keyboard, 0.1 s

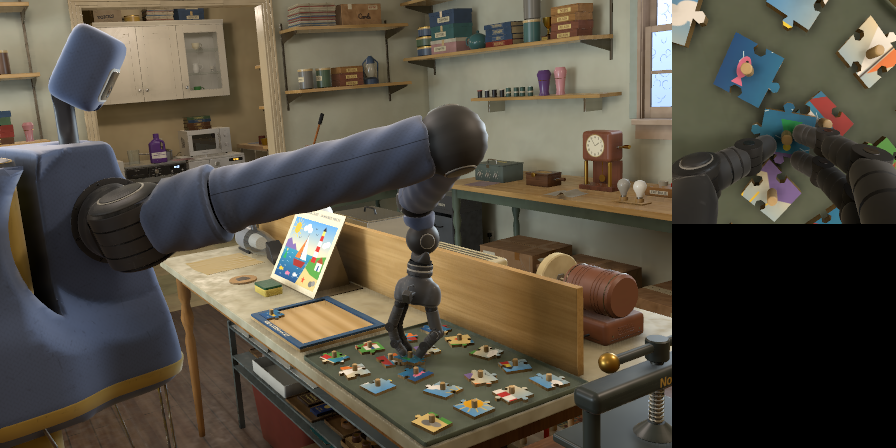R 134 619 1536, -14 99 -4, -86 -11 50, 15, tips 0 -20 176, 15 18 178, -15 18 178. Base. Camera 656, -2 20 98, 100 8 0

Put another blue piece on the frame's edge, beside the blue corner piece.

> x8
